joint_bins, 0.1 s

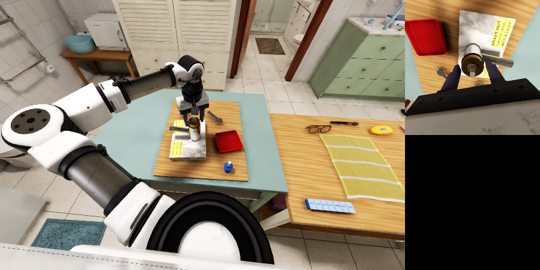R joints -69 102 87 116 -102 -87 -73, 669 80 156, 0 0 -100, -45 89 0, 56. Torso joints 635. Camera 244 7 619, 61 6 -79, 9 -100 0

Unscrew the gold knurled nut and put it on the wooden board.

129 124 126 128 131 125 170 130 129
